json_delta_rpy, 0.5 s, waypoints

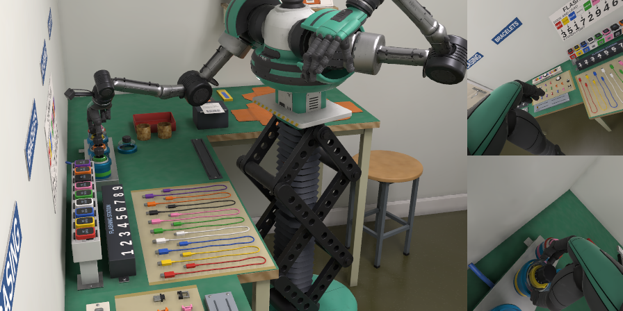R 526 -351 904, -1 0 -100, -7 -100 0, 51, tips 15 13 124, 24 79 126, 6 80 125, -10 42 56, -22 41 51. L 236 476 1279, 0 0 -100, -100 0 0, 96, tips 15 12 123, 21 -106 124, 4 -106 125, -13 -107 122, -28 -104 102. Base. Camera 1032 1515 1634, -44 -81 -39, -88 48 0

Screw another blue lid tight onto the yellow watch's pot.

{"right": {"position": {"x": -0.6, "y": -0.5, "z": -0.1}, "rotation": {"roll": 0.2, "pitch": 0.2, "yaw": 28.4}, "grip": 0.62, "thumb": {"thumb_x": -0.7, "thumb_y": -4.8, "thumb_z": 0.0}, "index": {"index_x": -0.1, "index_y": 4.7, "index_z": -0.1}, "middle": {"middle_x": 0.0, "middle_y": 4.8, "middle_z": 0.0}, "ring": {"ring_x": -0.1, "ring_y": 0.3, "ring_z": -0.4}, "little": {"little_x": 0.6, "little_y": -0.5, "little_z": 0.4}}, "left": {"position": {"x": -0.4, "y": -0.3, "z": 0.1}}, "base": {"forward": -0.1, "left": 0.0, "turn_left": 0.0}}
